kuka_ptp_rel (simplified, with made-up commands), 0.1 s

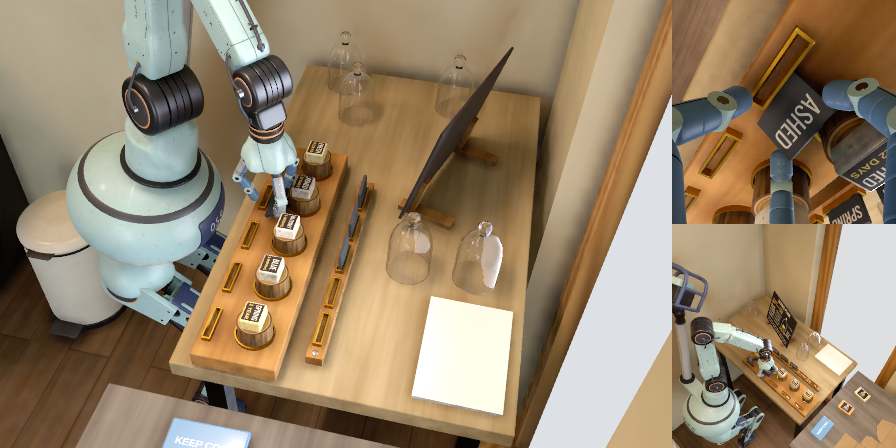R joints 32 -15 137 9 48 -43, 218 -133 65, 0 1 -100, 100 9 0, 57, tips 0 -33 146, 34 18 146, -34 17 146. Torso joints 149. Base. Camera 555 -1059 1013, -16 67 -72, 97 23 0

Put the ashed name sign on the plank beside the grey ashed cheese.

PTP_REL {A1 0.16, A2 -0.32, A3 0.06, A4 0.01, A5 0.27, A6 0.13}
GRIP(42.4)
